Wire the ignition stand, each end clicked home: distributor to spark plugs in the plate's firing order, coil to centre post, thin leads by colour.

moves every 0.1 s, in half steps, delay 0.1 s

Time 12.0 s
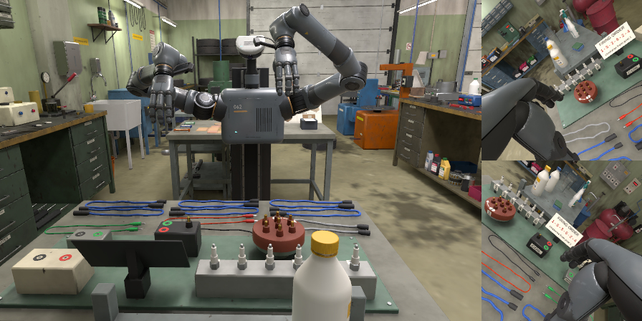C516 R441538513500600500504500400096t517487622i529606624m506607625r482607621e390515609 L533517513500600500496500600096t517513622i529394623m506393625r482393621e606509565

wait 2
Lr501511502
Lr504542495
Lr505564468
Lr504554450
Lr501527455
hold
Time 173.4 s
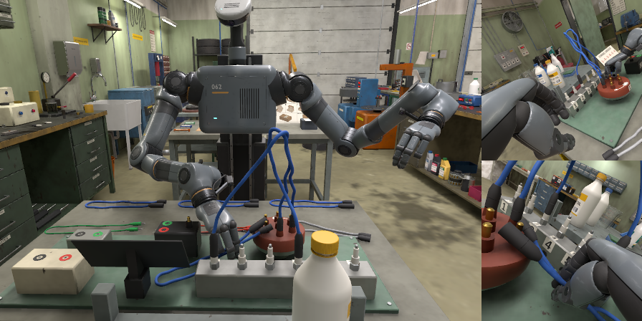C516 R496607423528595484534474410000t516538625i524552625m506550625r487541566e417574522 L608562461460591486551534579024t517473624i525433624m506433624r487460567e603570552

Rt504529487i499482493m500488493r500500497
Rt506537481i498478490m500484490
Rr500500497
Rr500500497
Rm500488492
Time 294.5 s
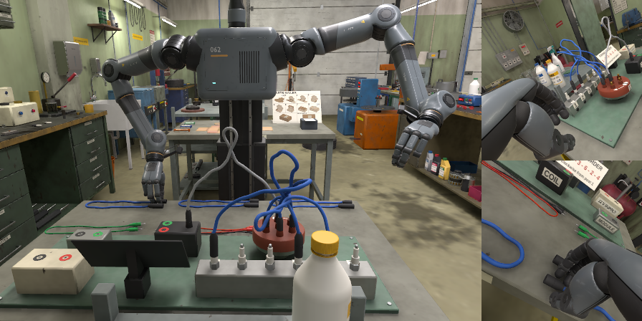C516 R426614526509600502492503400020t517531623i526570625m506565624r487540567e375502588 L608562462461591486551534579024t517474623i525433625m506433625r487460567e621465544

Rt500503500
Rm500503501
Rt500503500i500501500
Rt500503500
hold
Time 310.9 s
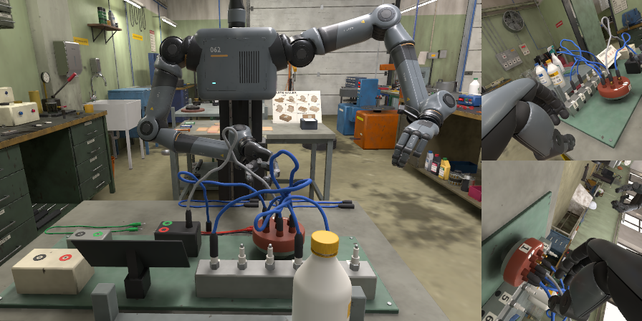C516 R511575465478531408598508479026t517525623i525568625m506568625r487540567e416552545 L608562462461591486550534579024t517474623i525433625m506433625r487460567e621465544

R406526507524482505500
R407532515523480503500
R415538526520480500500
R419546535516482499500
R427552544513482495500
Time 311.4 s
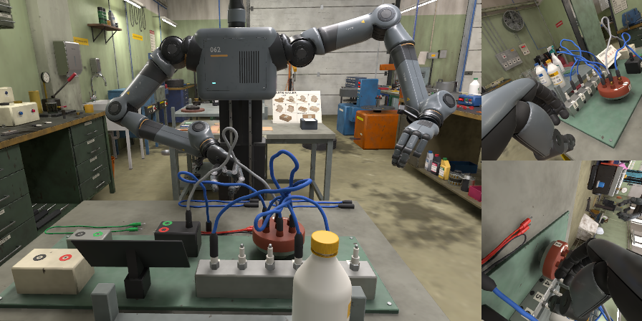C516 R487583469493550414599514501026t517525623i525568625m506568625r487540567e389535547 L608562462461591486551534579024t517474623i525433625m506433625r487460567e621465544

R434556544511482492500
R443560532509480486500
R454562516506478480500
R473550496505484483500
R490532484504490489500
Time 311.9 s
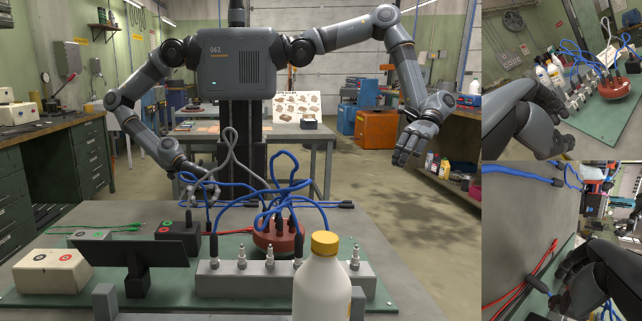C516 R471599478515558420598502520026t517525623i525568625m506568625r487540567e384531565 L608562462461591486551534579024t517474623i525433625m506433625r487460567e621465544

R501514484501496494500
hold
R500500502500500500500
R500498502
R504502499500502500500
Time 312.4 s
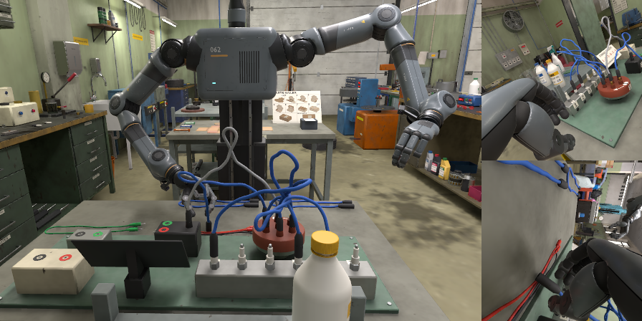C516 R470603476522558422597496524026t517525623i525568625m506568625r487540567e387534566 L608562462461591486551534579024t517474623i525433625m506433625r487460567e621465544

R526512488504514501500
R547522480507522503500
R538522476504516501500
R515520474
R502516481500502500500
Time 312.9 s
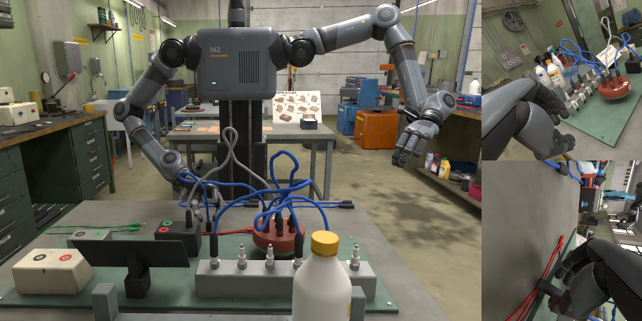C516 R477607472513561421599497513026t517525623i525568625m506568625r487540567e392540563 L608562462461591486550534579024t517474623i525433625m506433625r487460567e621465544

R500508488
hold
R502500500
hold
hold
